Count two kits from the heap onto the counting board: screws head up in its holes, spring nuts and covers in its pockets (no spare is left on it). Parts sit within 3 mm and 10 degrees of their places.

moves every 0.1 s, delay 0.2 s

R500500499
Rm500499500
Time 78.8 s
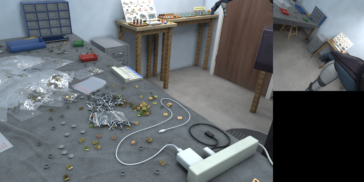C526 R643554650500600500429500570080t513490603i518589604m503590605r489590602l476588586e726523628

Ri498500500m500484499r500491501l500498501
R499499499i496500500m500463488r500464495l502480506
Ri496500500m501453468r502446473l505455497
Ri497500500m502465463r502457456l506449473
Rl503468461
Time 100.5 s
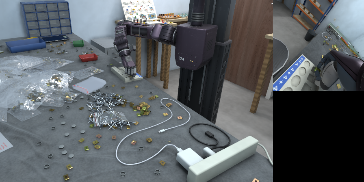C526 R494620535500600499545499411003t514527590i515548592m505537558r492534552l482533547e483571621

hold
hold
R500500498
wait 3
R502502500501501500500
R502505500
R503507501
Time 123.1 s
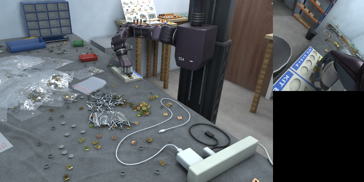C526 R489621545500600500545500410008t514524591i515554591m506537561r492534554l482533548e490576630

R507478478500490500500l500500501
R512482462500487500500l500500501
R516489450500486500500l500500501e469469446
R518496445500486500500e471468438
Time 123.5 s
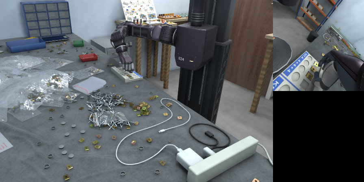C526 R492614536500600500556500417009t514524591i515554592m506537562r492534555l482533549e484571622

R516498447500486500500e477472437
R514501456500486500500e484484444
R511503465499486500500
R509506477499487500500
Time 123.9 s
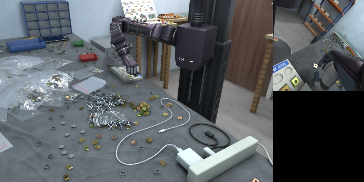C526 R497613519500600501569501427008t514524591i515554592m506537562r492534555l482533549e474561598

R506507485499488500500
R504505492500492500500
R502502497500496500500
hold
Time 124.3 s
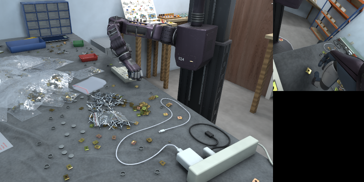C526 R499616512500600500579500439008t514524591i515554592m506537562r492534555l482533549e472561588

hold
hold
hold
R502508501500499500500t500498500i500502500
R503516502500497500500
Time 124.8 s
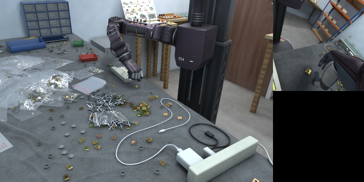C526 R499616512500600500580500440009t514524591i515554592m506537562r492534555l482533549e472561588

R504522504500496500500
R503520503500496500500
R503517503
R502512502
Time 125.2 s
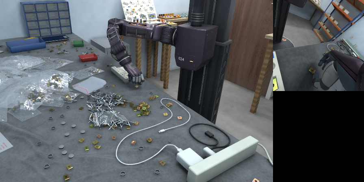C526 R500623513500600500582500443011t514522591i515556592m506537562r492534555l482533549e471564587

hold
R501502500
hold
Ri499501500
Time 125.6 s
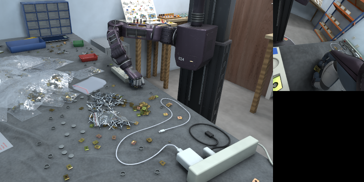C526 R500626513500600500583500444011t514522590i514556591m506537562r492534555l482533549e471565587

R501500500
Rt500505500i500496501
hold
R501501500
Ri500495500
Rt500501500i500495500
Rt500496500
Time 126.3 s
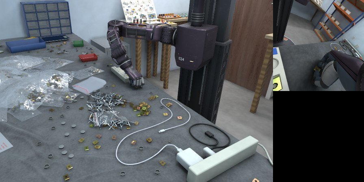C526 R501626513500600500583500444004t514527591i515552591m506537562r492534555l482533549e471565587

Rt500498500i500499500
Rt500502499i500499499m500500499r500500499
Rt501505498i501497498m500500497r500500497l500500498
Rl501500498
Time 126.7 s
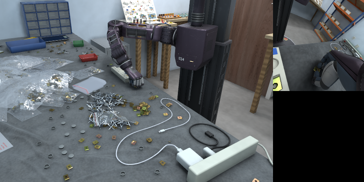C526 R501626513500600500583500444004t514526590i515549591m506537562r492534555l482533549e471565587

Rm500500497
Rt500503499i500496499m500500497r500500498l501500498
Rr500500498
Rm500500497r500500498l500500498
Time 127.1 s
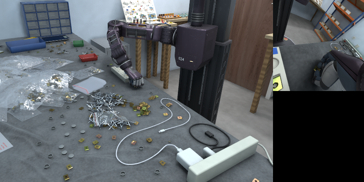C526 R501626513500600500583500444003t515527590i516549591m506537558r492534552l483533548e471565587

hold
R501499500r499501498l500500498
R500496500t500503499i500498499l500501499
R500491500
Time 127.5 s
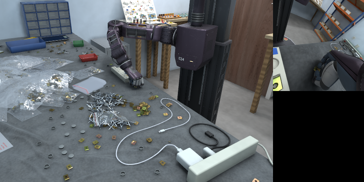C526 R501626513500600500583500444003t515527590i515548591m506537555r492534550l482533545e471565587

R500484502500501501500t500502499m500500501r500501500
R499479506500502501500r500500501l500500501
R495475517500506500500t500501500m500500502
R489475528500510500500r500500501
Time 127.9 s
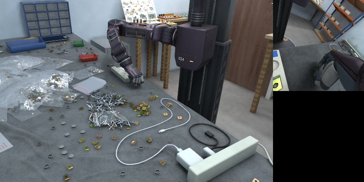C526 R500620515499600500582501442003t514527590i515548591m506537556r492535550l482534545e471564589

R484482541500512500500t500502500r500500501
R482491548500512500500i500498500l501500501
R481498551500512500500m500500501
R481500550500512500500t500503499r500500501
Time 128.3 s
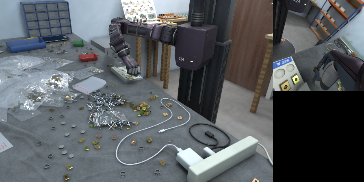C526 R494614530500600500572500430003t514527591i515548591m506537557r492535551l482534546e476566608

R483503544501512500500
R485506536501512500500
R490510526501512500500
R493512517500512500500
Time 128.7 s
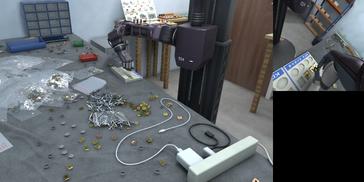C526 R488615547500600499560500420002t514527591i515548592m506537558r492535551l482534546e487574626

R496512509500512501500
R498510504500511501500
R500506501501507500500
hold
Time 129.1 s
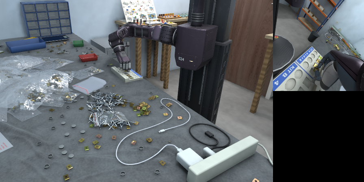C526 R486619550499600499547500412002t514527591i515548592m506537558r492535551l482534546e493577632

hold
hold
R501503499
R501506499500501500500
R501508499
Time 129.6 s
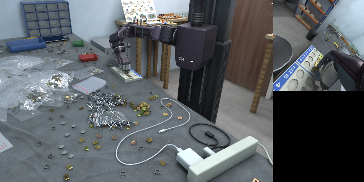C526 R486620551500600500546500411002t514527591i515548592m506537558r492535551l482534546e493577633

R500507499500501500500
R500505500500501500500
hold
R501500500
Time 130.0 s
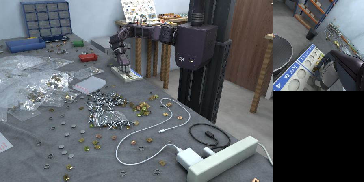C526 R486623550500600500545500410002t514527591i515548592m506537558r492535551l482534546e493577633

hold
hold
hold
Rt500501500i500499500
Rt500499500i500501500
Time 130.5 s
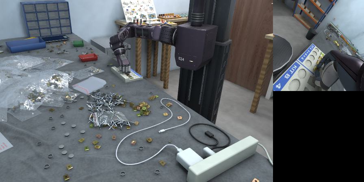C526 R487623551500600500544500410002t514527591i515548592m506537558r492535551l482534546e494577633

Rt500497500i500503500
Rt500495500i500505500
Rt500498500i499504500
Rt500499500
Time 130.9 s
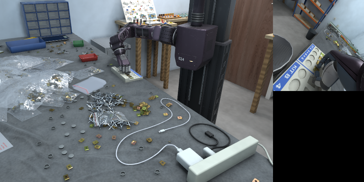C526 R486623551500600500544500410006t514525591i515550591m506537558r492535551l482534546e494577633

R500499499
R500498499i500501500
R500494498i500502500
R501489497
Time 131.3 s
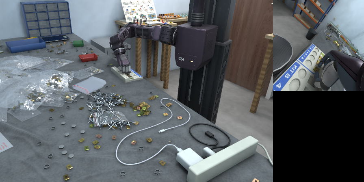C526 R486622550500600500544500410008t514524591i515553591m506537558r492535551l482534546e494577633

R500483489500501500500m500500501r500500501l500500501
R498479479500503500500m500500503r500500502
R496480462500504500500t501501500m500500503l500500501
R496486448500504500500m500500503r500500502l500500501
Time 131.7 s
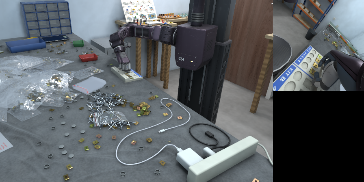C526 R486616546500600500542500409009t514524591i515554591m506537560r492535553l482534547e491575630

R498493439500503500500t500501500l500500501e467475447
R500498436500504501500l500500501e470473443
R503499437500504501500r500500501e476473441
R507501437500504501500e481478439
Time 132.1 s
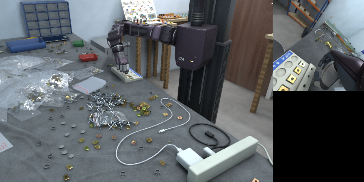C526 R484613526500600500539500408008t514525591i515554591m506537562r492535554l482534548e478567612

R511500438499504500500l500499501
R515500438499504500500m499500501r500499501
R519500439499504500500
R523500440499504501500
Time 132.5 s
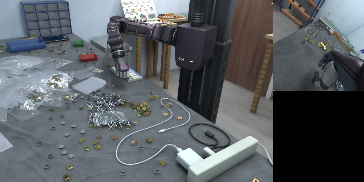C526 R488613500500600501533501406008t514525591i515554591m505536562r492534555l482533549e472559589

R527500443499504501500l501500501e506487439
R531500444499504500500e511487438
R535500447499504500500
R538500449499504500500
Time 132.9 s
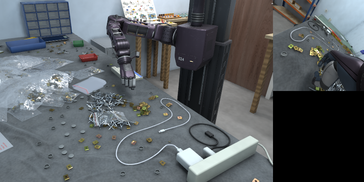C526 R496613481500600501529501404008t514525591i515554591m505536562r492534556l482533550e473554565

R541500452499504501500
R544500455499504501500e527491448
R547500458500504500500
R549499461500504500500
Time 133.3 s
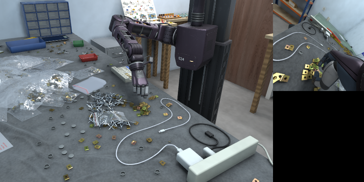C526 R511613462500600500524500403008t514525591i515554591m505536563r492534556l482533550e481552544

R550500464499504500500
R550500467499504501500e537497460
R545501473499504500500e534498467
R536502480499503500500e529498475
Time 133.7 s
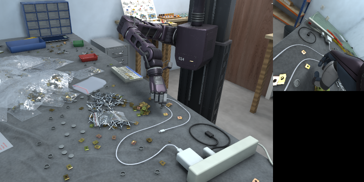C526 R529614447500600501519501402008t514525591i515554591m505536563r492534556l483533550e493550526

R525504487499503500500
R517506492499504500500
R510505496500503500500
hold
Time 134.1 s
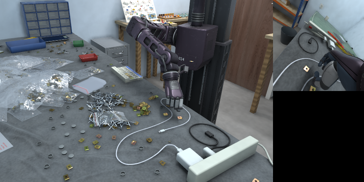C526 R540615441500600500515500401008t514525591i515554591m505536563r492534556l483533550e502550518

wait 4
R501500501
hold
hold
hold
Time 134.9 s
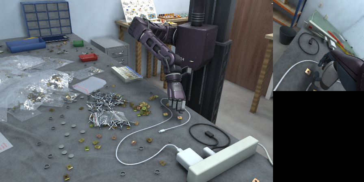C526 R541616440500600500514500401008t514525591i515554591m505536563r492534556l483533550e503551518

R503508501500502500500t500497500i499502500
R505516502499503500500
R506522502499504500500e501513495
R505520502500503500500i500501500e498518496
R504516501500502500500e499516496
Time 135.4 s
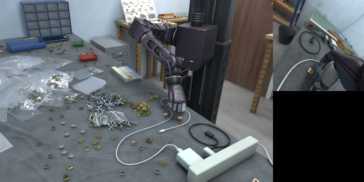C526 R542622441500600500510500400012t514522591i514556592m505536563r492534556l483533550e504553516

R504511501e500511497
R503506501e501505498
Re500503499
hold
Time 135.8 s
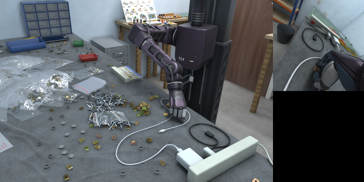C526 R543626441500600500509500400012t514522591i514557591m505536563r492534556l483533550e503557515

hold
hold
Rt500505500i500495500
hold
hold
